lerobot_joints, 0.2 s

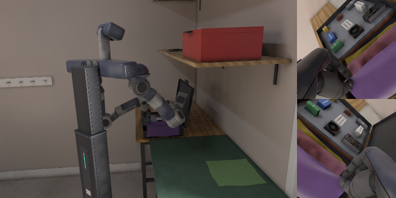R joints 27 46 -55 69 54 -66 -29, 583 -94 116, -2 0 -100, 64 77 -2, 0, tips 16 40 123, 17 54 124, 7 45 63, -10 43 56, -22 41 51. L joints -35 14 -5 99 -34 -100 68, 432 51 116, 1 -4 -100, -81 -59 1, 0, tips 16 -40 123, 17 -55 124, 7 -45 63, -10 -43 56, -22 -42 51. Torso joints 664. Base. Camera -792 -1083 721, 71 66 -25, 67 -74 -4
{"right_j1.pos": 27.1, "right_j2.pos": 46.3, "right_j3.pos": -55.4, "right_j4.pos": 69.0, "right_j5.pos": 54.4, "right_j6.pos": -65.9, "right_j7.pos": -28.7, "right_grip.pos": 0, "right_thumb_x.pos": 15.8, "right_thumb_y.pos": 39.5, "right_thumb_z.pos": 122.6, "right_index_x.pos": 16.9, "right_index_y.pos": 54.0, "right_index_z.pos": 123.7, "right_middle_x.pos": 6.6, "right_middle_y.pos": 45.2, "right_middle_z.pos": 62.5, "right_ring_x.pos": -10.5, "right_ring_y.pos": 43.0, "right_ring_z.pos": 56.3, "right_little_x.pos": -21.7, "right_little_y.pos": 41.4, "right_little_z.pos": 51.2, "left_j1.pos": -35.3, "left_j2.pos": 14.0, "left_j3.pos": -5.3, "left_j4.pos": 99.1, "left_j5.pos": -33.9, "left_j6.pos": -99.7, "left_j7.pos": 67.5, "left_grip.pos": 0, "left_thumb_x.pos": 16.2, "left_thumb_y.pos": -40.2, "left_thumb_z.pos": 122.6, "left_index_x.pos": 16.7, "left_index_y.pos": -54.7, "left_index_z.pos": 123.5, "left_middle_x.pos": 7.0, "left_middle_y.pos": -44.6, "left_middle_z.pos": 63.2, "left_ring_x.pos": -10.1, "left_ring_y.pos": -42.8, "left_ring_z.pos": 55.8, "left_little_x.pos": -22.1, "left_little_y.pos": -42.1, "left_little_z.pos": 51.0, "t1.pos": 664.1, "forward.pos": 0.0, "left.pos": 0.0, "turn_left.pos": 0.0}

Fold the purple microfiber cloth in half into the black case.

{"right_j1.pos": 26.2, "right_j2.pos": 46.5, "right_j3.pos": -55.2, "right_j4.pos": 67.9, "right_j5.pos": 54.4, "right_j6.pos": -65.3, "right_j7.pos": -28.8, "right_grip.pos": 0, "right_thumb_x.pos": 15.9, "right_thumb_y.pos": 45.5, "right_thumb_z.pos": 120.6, "right_index_x.pos": 17.8, "right_index_y.pos": 48.2, "right_index_z.pos": 121.7, "right_middle_x.pos": 6.6, "right_middle_y.pos": 44.5, "right_middle_z.pos": 63.2, "right_ring_x.pos": -10.7, "right_ring_y.pos": 43.3, "right_ring_z.pos": 56.0, "right_little_x.pos": -21.2, "right_little_y.pos": 41.2, "right_little_z.pos": 51.7, "left_j1.pos": -34.8, "left_j2.pos": 13.7, "left_j3.pos": -5.0, "left_j4.pos": 98.9, "left_j5.pos": -33.7, "left_j6.pos": -98.8, "left_j7.pos": 67.1, "left_grip.pos": 0, "left_thumb_x.pos": 16.4, "left_thumb_y.pos": -46.2, "left_thumb_z.pos": 120.5, "left_index_x.pos": 16.9, "left_index_y.pos": -50.0, "left_index_z.pos": 122.3, "left_middle_x.pos": 6.9, "left_middle_y.pos": -44.7, "left_middle_z.pos": 63.2, "left_ring_x.pos": -10.7, "left_ring_y.pos": -42.5, "left_ring_z.pos": 56.1, "left_little_x.pos": -21.7, "left_little_y.pos": -42.1, "left_little_z.pos": 51.0, "t1.pos": 664.1, "forward.pos": 0.0, "left.pos": 0.0, "turn_left.pos": 0.0}
